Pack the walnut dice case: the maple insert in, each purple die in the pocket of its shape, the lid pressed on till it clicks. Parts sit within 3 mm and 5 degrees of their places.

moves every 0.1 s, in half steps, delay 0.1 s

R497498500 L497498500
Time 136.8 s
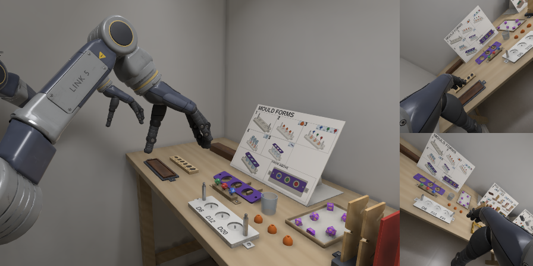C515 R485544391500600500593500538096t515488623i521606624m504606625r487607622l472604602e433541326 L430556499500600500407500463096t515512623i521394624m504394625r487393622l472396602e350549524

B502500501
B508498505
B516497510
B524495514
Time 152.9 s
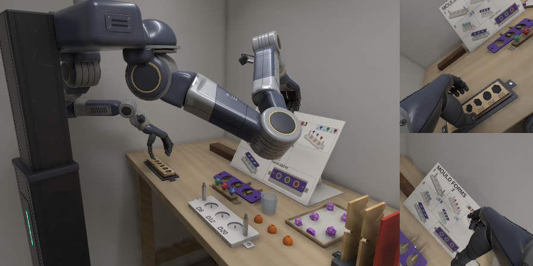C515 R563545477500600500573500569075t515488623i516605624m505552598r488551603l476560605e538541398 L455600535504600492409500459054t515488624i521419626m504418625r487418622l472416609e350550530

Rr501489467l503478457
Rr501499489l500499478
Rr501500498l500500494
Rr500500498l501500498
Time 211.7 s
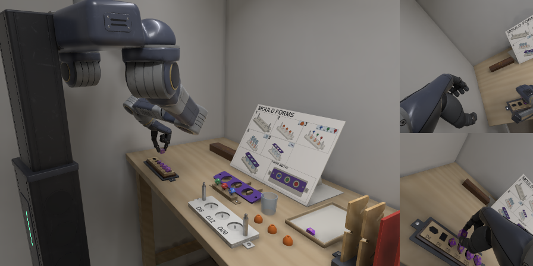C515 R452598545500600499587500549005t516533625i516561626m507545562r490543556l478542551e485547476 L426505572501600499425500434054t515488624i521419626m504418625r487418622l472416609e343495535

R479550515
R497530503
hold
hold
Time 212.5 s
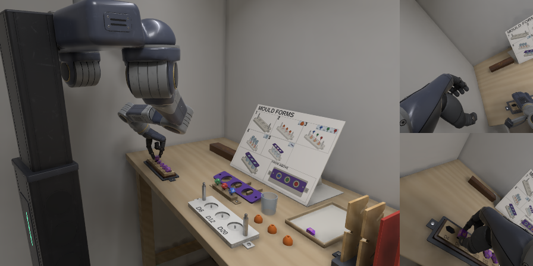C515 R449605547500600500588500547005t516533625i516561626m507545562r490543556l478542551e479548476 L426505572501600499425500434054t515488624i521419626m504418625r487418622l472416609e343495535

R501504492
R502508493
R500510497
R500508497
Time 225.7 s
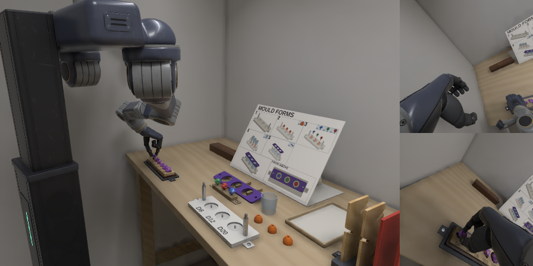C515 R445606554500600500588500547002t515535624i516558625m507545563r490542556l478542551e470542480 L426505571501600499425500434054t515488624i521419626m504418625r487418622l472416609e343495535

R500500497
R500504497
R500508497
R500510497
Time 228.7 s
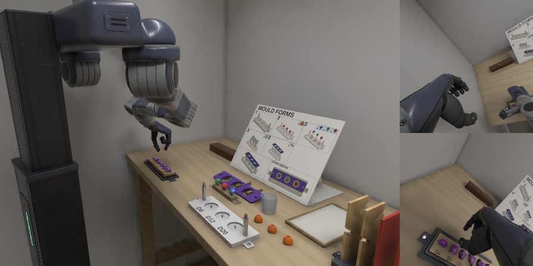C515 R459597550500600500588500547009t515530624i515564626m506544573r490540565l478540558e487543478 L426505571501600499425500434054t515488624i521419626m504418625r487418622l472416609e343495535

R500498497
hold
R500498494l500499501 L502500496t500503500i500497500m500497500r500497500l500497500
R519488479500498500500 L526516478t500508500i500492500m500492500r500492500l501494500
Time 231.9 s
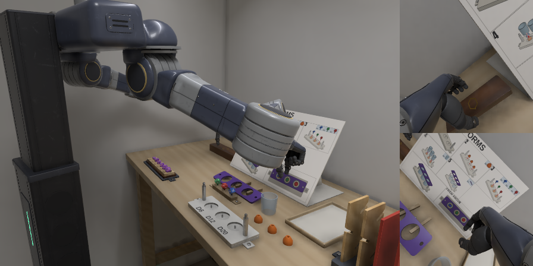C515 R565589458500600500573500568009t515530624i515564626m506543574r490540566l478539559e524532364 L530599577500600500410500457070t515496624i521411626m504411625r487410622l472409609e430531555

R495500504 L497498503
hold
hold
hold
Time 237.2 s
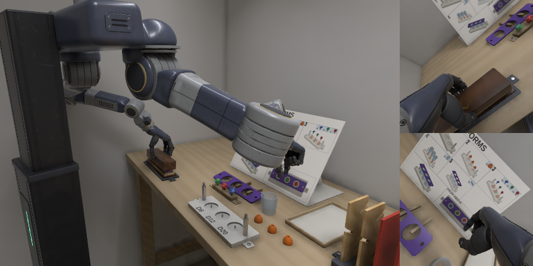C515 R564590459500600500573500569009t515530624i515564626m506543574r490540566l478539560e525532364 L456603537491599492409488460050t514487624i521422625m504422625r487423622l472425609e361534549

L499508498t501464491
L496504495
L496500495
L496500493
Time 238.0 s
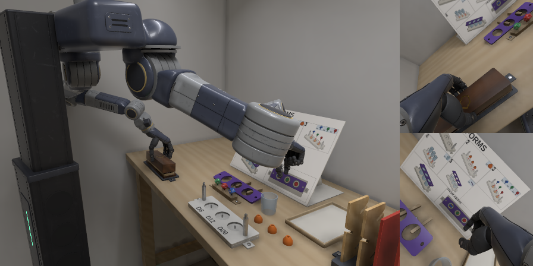C515 R564590459500600500573500569009t515530624i515564626m506543574r490540566l478539559e525532364 L455605535493600494409491460050t515487624i521422625m504422625r487423622l472425609e359537546

L493506495508500491500
L495508497508500494500
L497508500506500495500
hold
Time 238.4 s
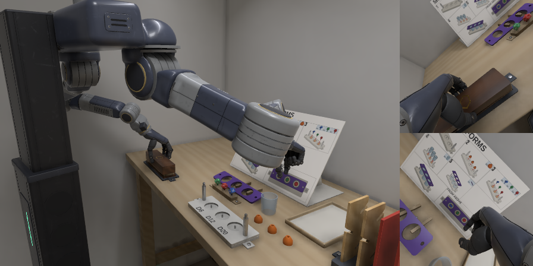C515 R564589458500600500573500569009t515530624i515564626m506543574r490540566l478539559e525532364 L455605534499600500409499460050t515487624i521422625m504422625r487423622l472425609e355540541

hold
L500508503500500500500
L498508504
L498506504
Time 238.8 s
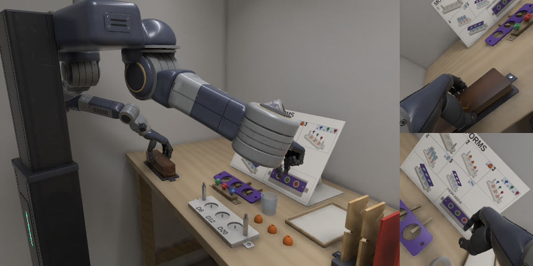C515 R564590458500600500573500569009t515530624i515564626m506543574r490540566l478539560e525532364 L455605534500600500408500460050t515487624i521422625m504422625r487423622l472425609e355540541

L498504504
L497500503
L497494503
L497490503e501486507
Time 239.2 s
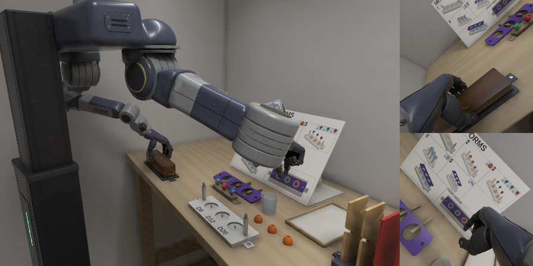C515 R564590459500600500573500569009t515530624i515564626m506543574r490540566l478539559e525532364 L455605535499600500409499460050t515487624i521422625m504422625r487423622l472425609e355540542

L497484500
L499484498
L499488498
hold
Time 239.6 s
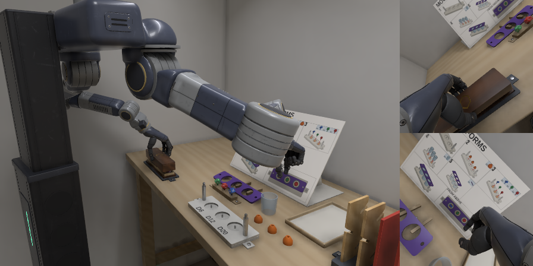C515 R564589458500600500573500569009t515530624i515564626m506543574r490540566l478539560e525532364 L455602535500600500409500460050t515487624i521422625m504422625r487423622l472425609e355537543

hold
hold
L495500491506498495500
L493500485511496491500
L492502488511498488500
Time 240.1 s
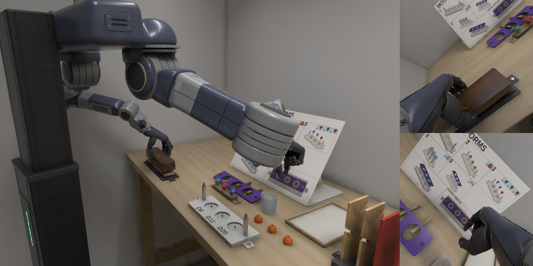C515 R564590459500600500573500569009t515530624i515564626m506543574r490540566l478539559e525532364 L455602534502600503409503459050t515487624i521422625m504422625r487423622l472425609e353541539

L494508492509500489500
L496510495
L499510498502500499500
L500508503
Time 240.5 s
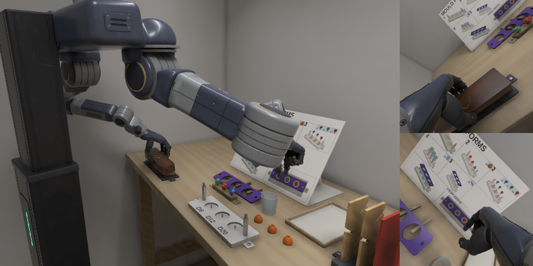C515 R564589458500600500573500569009t515530624i515564626m506543574r490540566l478539559e525532364 L454604533508599508410510459050t515487624i521422625m504422625r487423622l472425609e350544533

L500502503
L501498504
L502498506
L502502506497500503500
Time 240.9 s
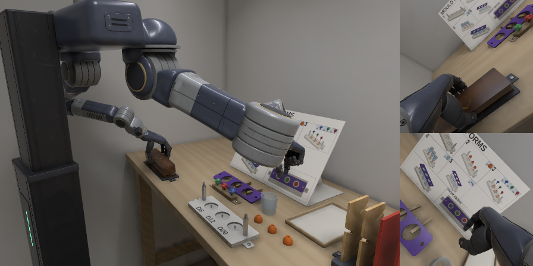C515 R564589458500600500573500569009t515530624i515564626m506543574r490540566l478539559e525532364 L455605534507599508409510459050t515487624i521422625m504422625r487423622l472425609e350544534

L502504506495500507500
L502506506492500509500
L504506505492500509500
L501504502494500508500
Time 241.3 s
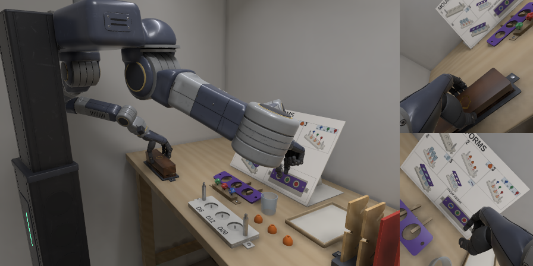C515 R564589458500600500573500569009t515530624i515564626m506543574r490540566l478539559e525532364 L455606535502600503409503458050t515487624i521422625m504422625r487423622l473425609e355542540

L500502500494500505500t502463490i501518497m500510497
hold
hold
hold
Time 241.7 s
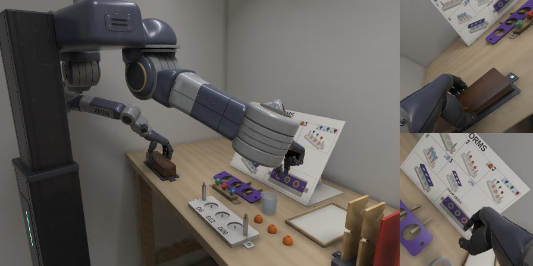C515 R564590459500600500573500569009t515530624i515564626m506543574r490540566l478539559e525532364 L455606535499600500409499458050t515487624i522422625m503422625r488423622l473425609e356541542

L499500498
L499506498
L499508498
L499508498
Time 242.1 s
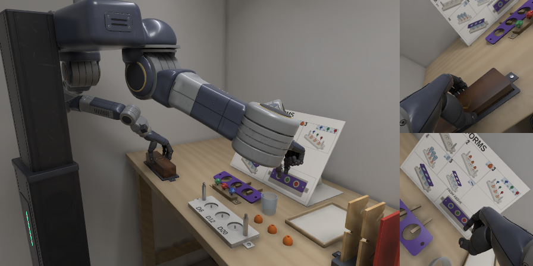C515 R564589458500600500573500569009t515530624i515564626m506543574r490540566l478539560e525532364 L455607535499600500409499458050t515487624i522422625m503423625r488423622l473425609e356541541

L499510498
L499514498
L499516498
L499518498
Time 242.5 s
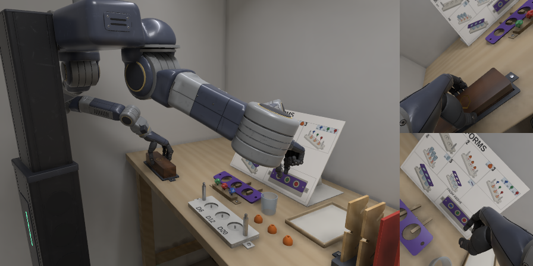C515 R564589458500600500573500569009t515530624i515564626m506543574r490540566l478539559e525532364 L455607535499600500409500458050t515488624i522422625m503423625r488424622l473425609e356542541

hold
hold
L500500500500500500500
hold
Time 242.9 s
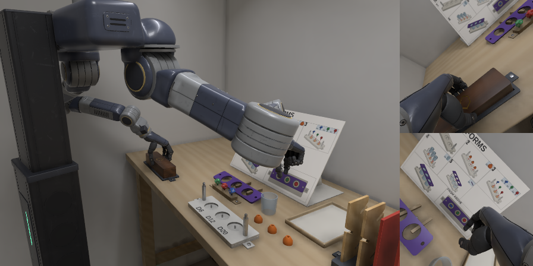C515 R564590458500600500573500569009t515530624i515564626m506543574r490540566l478539559e525532364 L455607535499600500409499458050t515488624i522422625m503423625r487424622l473425609e356542541

hold
hold
L499498498
hold
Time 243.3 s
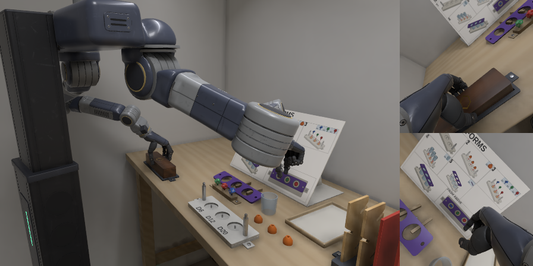C515 R564589458500600500573500569009t515530624i515564626m506543574r490540566l478539560e525532364 L455607535499600500409499458050t515488624i522422625m503423625r488424622l473425609e356542541

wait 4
L499498498
hold
hold
Lt501477496i499511498m501506499r500503500
Lt500496500i500502500m500501500r500501500
Lt500501500i500499500m500499500r500499500l500499500
Lt500502500i500498500m500498500r500497500l500497500
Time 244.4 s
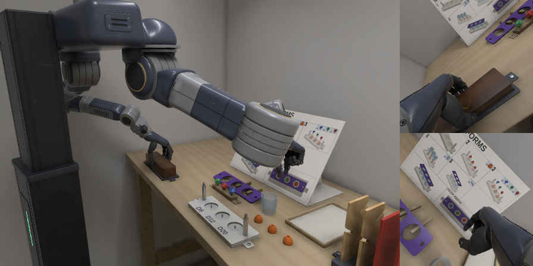C515 R564589459500600500573500569009t515530624i515564626m506543574r490540566l478539560e525532364 L456607535499600500409500458053t515490624i522421625m503422625r487423622l473425609e356542541

Lt500503500i500496500m500496500r500496500l500495500
Lt500505500i500494500m500494500r500493500l500491500
Lt500511499i500487500m500487500r500486500l500486499
Lt500508500i499490500m500490500
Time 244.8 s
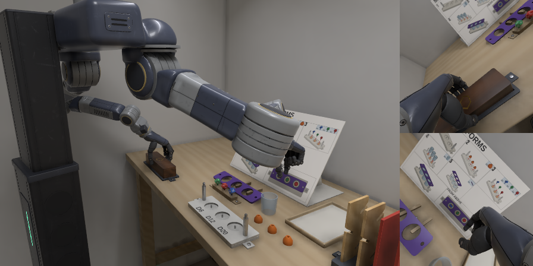C515 R564589458500600500573500569009t515530624i515564626m506543574r490540566l478539559e525532364 L456607535499600500409500458067t515496624i522413626m503414625r487414622l472413609e356542541

Lt500504500i499495500
Lt500499500l500497499
L497494500
L499474498498500501500
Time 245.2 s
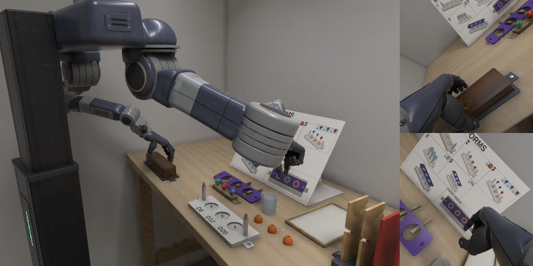C515 R564590459500600500573500569009t515530624i515564626m506543574r490540566l478539559e525532364 L455607535499600500409500458076t515499624i521408626m503408625r487407622l473407608e356541541

L499450498
L500428500
L499422498
L499436498
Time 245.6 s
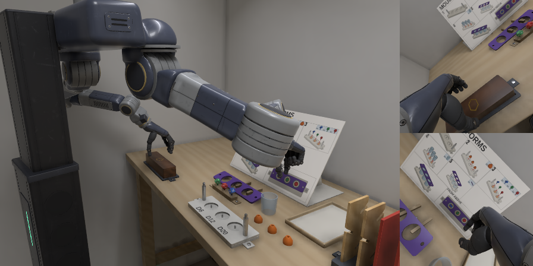C515 R564590459500600500573500569009t515530624i515564626m506543574r490540566l478539559e525532364 L456593535499600500409499458075t515499624i521408626m503408625r487407622l473406608e356534545

L499458498
L499480498
hold
hold
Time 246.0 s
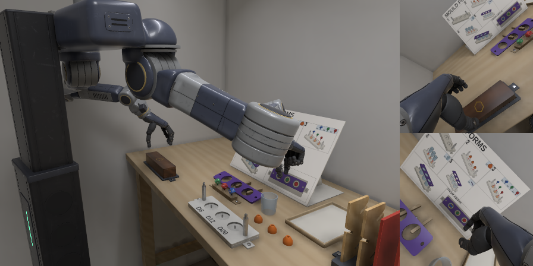C515 R564590459500600500573500569009t515530624i515564626m506543574r490540566l478539559e525532364 L456587535499600500409499458075t515499624i521408626m503408625r487407622l473406608e356531546

hold
hold
hold
hold
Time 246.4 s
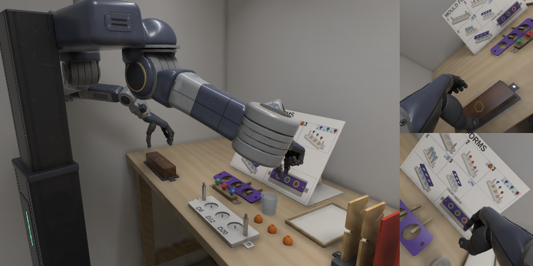C515 R564590458500600500573500569009t515530624i515564626m506543574r490540566l478539560e525532364 L456587535499600500409499458075t515499624i521408626m503408625r487407622l473406608e356531546

hold
hold
